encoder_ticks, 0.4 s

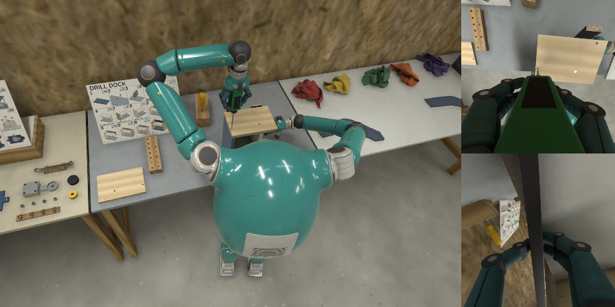R joints 61 50 -81 84 3 57 -16, 399 -11 136, -21 98 1, -93 -21 30, 9, tips 0 -14 144, 12 12 146, -12 12 145. L joints 124 67 -66 119 -47 100 11, 269 123 421, 0 0 -100, 26 -97 0, 35, tips 0 26 144, 12 -26 146, -12 -25 146. Torso joints 487. Base. Camera -552 215 1235, 58 -7 -81, -3 -100 7
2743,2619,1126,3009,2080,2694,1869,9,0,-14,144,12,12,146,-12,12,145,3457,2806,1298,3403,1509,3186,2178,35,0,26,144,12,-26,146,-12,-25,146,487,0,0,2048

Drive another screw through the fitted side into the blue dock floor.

2743,2618,1127,3008,2080,2694,1870,0,0,25,116,12,-23,125,-12,-19,127,3443,2809,1297,3422,1496,3171,2179,20,0,-17,119,12,9,130,-12,10,130,487,0,0,2048
